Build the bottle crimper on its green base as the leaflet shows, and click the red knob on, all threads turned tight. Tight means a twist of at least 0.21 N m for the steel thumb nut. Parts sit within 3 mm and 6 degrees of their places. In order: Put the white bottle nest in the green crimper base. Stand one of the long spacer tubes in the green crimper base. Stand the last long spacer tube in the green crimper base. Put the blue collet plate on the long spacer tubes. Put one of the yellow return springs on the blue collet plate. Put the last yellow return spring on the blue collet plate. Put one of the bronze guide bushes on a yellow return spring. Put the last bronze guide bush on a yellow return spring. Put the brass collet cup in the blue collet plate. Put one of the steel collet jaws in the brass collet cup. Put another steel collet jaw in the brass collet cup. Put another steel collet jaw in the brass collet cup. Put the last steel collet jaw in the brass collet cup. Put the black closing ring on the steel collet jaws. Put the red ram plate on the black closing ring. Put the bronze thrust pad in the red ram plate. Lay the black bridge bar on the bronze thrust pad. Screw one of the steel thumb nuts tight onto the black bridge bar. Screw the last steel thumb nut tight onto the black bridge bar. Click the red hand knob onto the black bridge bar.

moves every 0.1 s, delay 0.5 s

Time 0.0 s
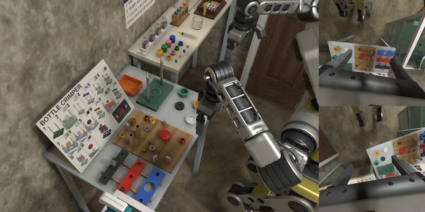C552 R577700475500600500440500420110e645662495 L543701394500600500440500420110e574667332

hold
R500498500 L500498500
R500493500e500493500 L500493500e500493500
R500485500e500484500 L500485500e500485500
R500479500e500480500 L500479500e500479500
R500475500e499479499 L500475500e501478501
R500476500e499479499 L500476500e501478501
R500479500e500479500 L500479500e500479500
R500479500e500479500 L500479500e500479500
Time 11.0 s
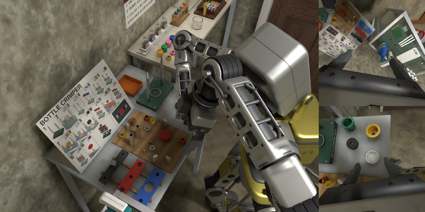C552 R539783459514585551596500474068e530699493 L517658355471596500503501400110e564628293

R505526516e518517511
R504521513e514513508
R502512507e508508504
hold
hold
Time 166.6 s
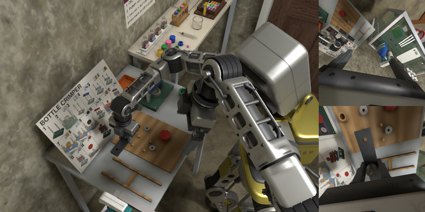C552 R469765421499600500586501449034e518704475 L517658355471596500503501400110e564628293

R522475552
R520478554
R517482556
R514485558
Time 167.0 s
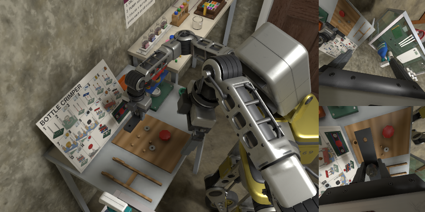C552 R481753438500600500586500449034e531698495 L517658355471596500503501400110e564628293

R510489559500499500500
R507493558
R504497554
R502499547
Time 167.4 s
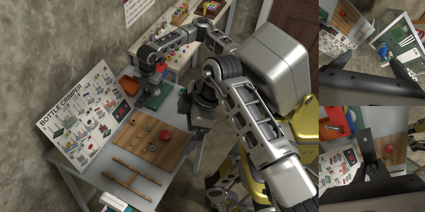C552 R492741463500600500586500449034e549693508 L517658355471596500503501400110e564628293

R500500536
R499501524
R499500512
hold
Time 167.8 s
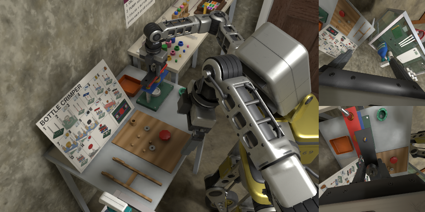C552 R497737489500600499587500450034e565690514 L517658355471596500503501400110e564628293

hold
hold
hold
R500502499
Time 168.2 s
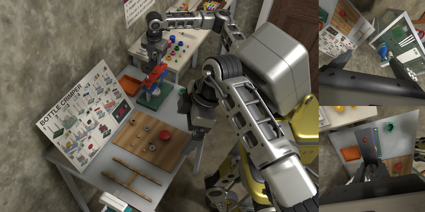C552 R497737505500600499587500450034e569689515 L517658355471596500503501400110e564628293

R500505499
R501508500
R501509500
R500510500
R500511500
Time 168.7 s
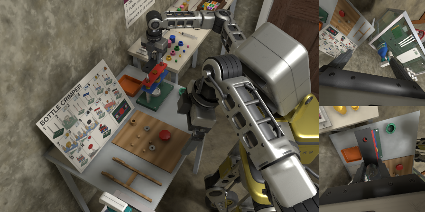C552 R497737507500600500587500450034e569689515 L517658355471596500503501400110e564628293

R500512500
R501511500
R500509500
R500508499
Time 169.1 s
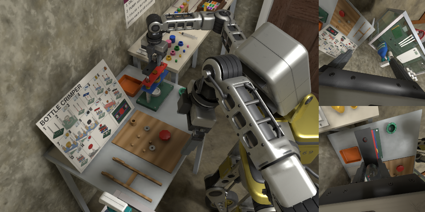C552 R497741507500600500587500450034e569690515 L517658355471596500503501400110e564628293

R500504499
hold
R500500500
hold
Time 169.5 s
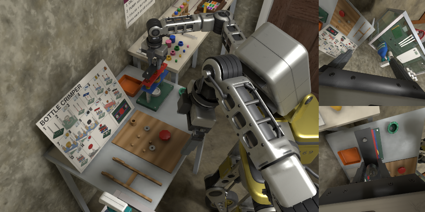C552 R497747507500600500587500450034e569690515 L517658355471596500503501400110e564628293

R500501500500501500514
hold
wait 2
R500498500500499500500
R500487499
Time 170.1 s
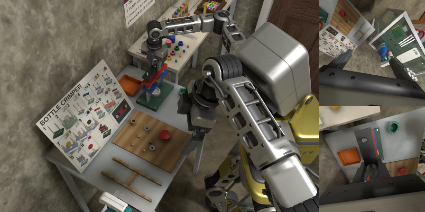C552 R497749507500600500587500450034e569691515 L517658355471596500503501400110e564628293

R499474496500497500500
R498468487500492500500
R496469477500487499500e490495498 Le500500500
R495478473500486499500
R495491472500486500500
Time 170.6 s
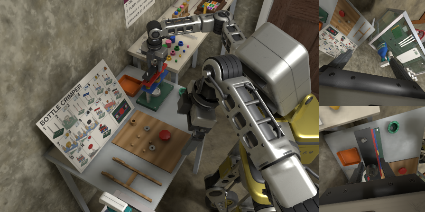C552 R497749507500600500587500450048e569691515 L517658355471596500503501400110e564628293

R495510466500481500500
R493525460500475500500
R493536458500472500500
R493542460500470500500
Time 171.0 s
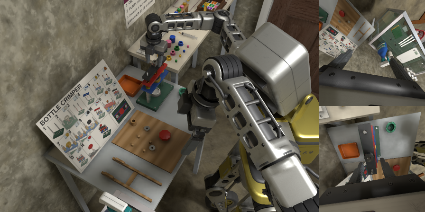C552 R496736501500600500592500460048e567689515 L517658355471596500503501400110e564628293

R494544461500468500500
R494544462500468500500
R493545464499471500500
R493545465499473501500e477516485
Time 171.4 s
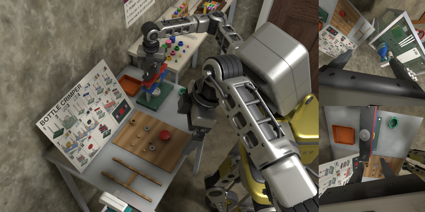C552 R494739486500600500599500489048e560690513 L517658355471596500503501400110e564628293

R495542469500478501500e478514484
R496535474500483500500
R497527480500488500500
R497519486500493501500
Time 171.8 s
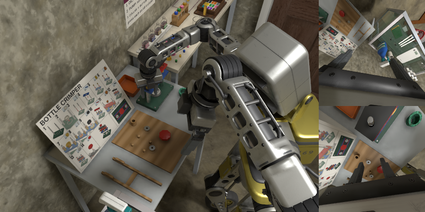C552 R491758468501600501593499536048e550697508 L517658355471596500503501400110e564628293

R499510493
hold
hold
hold
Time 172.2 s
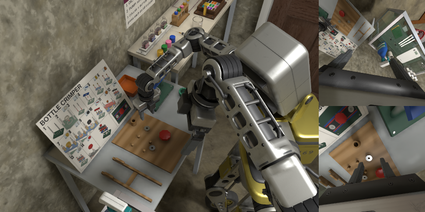C552 R489775456500600500577500564048e540704501 L517658355471596500503501400110e564627293

hold
R500509500500500500494
R500518500
R501524500
R500524500
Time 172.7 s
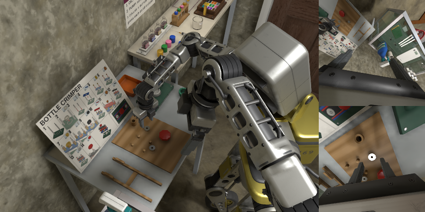C552 R488782451500600500571500571048e538706499 L517658355471596500503501400110e564627293

R500521500
R500515500
R500508500
R500502500
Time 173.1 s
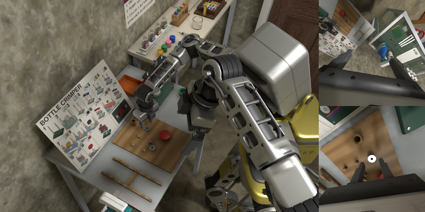C552 R488785451500600500571500570042e538708498 L517658355471596500503501400110e564627293

hold
hold
R500500500500500500474
hold
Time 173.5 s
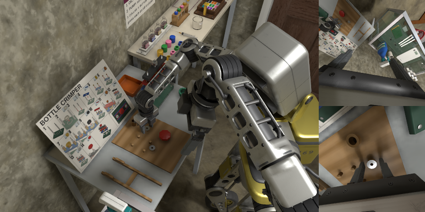C552 R488795451500600500571500570042e537712496 L517658355471596500503501400110e564627293

hold
hold
hold
hold
R500487500500498500500
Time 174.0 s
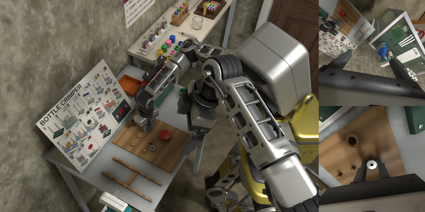C552 R488795451500600500571500571027e537712496 L517658355471596500503501400110e564627293

R500473501500496500500
R500460505500492500500
R500452511500488499500
R500448516500485499500
R501450521500483500500
R501454527500482500500
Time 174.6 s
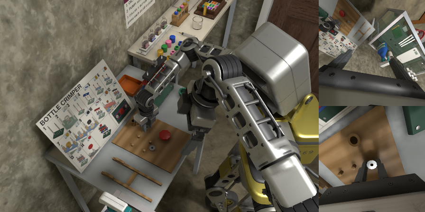C552 R488791451500600500569500572027e537711496 L517658355471596500503501400110e564627293

R501457532500481499500e518479514
R501459536500481499500
R501461538500481500500
R501463539500482500500
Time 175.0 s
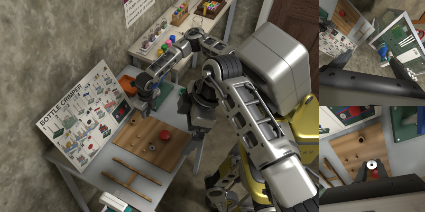C552 R488770456500600500554500584027e541703502 L517658355471596500503501400110e564627293

R501465538500483500500
R500469535500487500500
R500474530501490500500
R501481522501493500500
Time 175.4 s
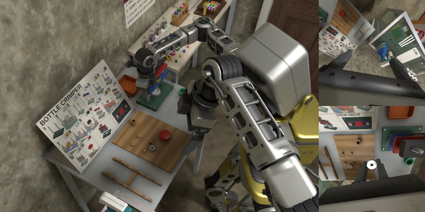C552 R489751471500600500528500596027e549694508 L517658355471596500503501400110e564628293

R500487516500496500500
R500494508
R500498502
R500500500
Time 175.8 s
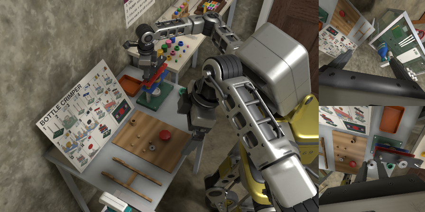C552 R489736487500600499506501600027e556690511 L517658355471596500503501400110e564628293

hold
hold
hold
hold
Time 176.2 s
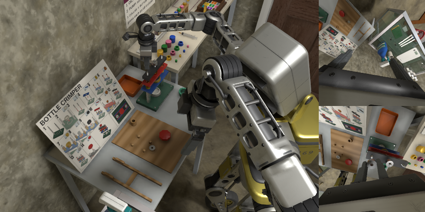C552 R489732493500600499500501600027e558689512 L517658355471596500503501400110e564628293

R500501500
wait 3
R500503499
R500506499
R500508500
R501510500
R500512500
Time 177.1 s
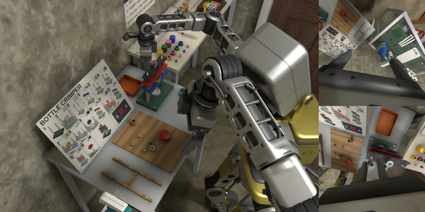C552 R489732493500600500500500600027e558689512 L517658355471596500503501400110e564628293

R500513500
R500512500
R500510501
R500506501
